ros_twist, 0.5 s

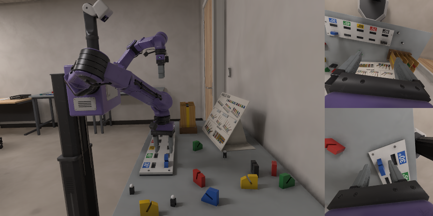R 416 -254 110, 0 2 -100, -99 16 0, 53. L 387 177 407, 0 0 -100, 0 100 0, 94. Base. Camera 496 -1172 472, -8 98 -19, 100 8 -5

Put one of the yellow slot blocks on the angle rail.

right_twist: {linear: {x: -0.033, y: -0.280, z: 0.037}, angular: {x: -0.02, y: 0.01, z: -1.23}}
right_gripper: {position: 0.053}
left_twist: {linear: {x: 0.000, y: 0.000, z: 0.000}, angular: {x: 0.00, y: 0.00, z: 0.00}}
left_gripper: {position: 0.094}
cmd_vel: {linear: {x: 0.000, y: 0.000}, angular: {z: 0.000}}
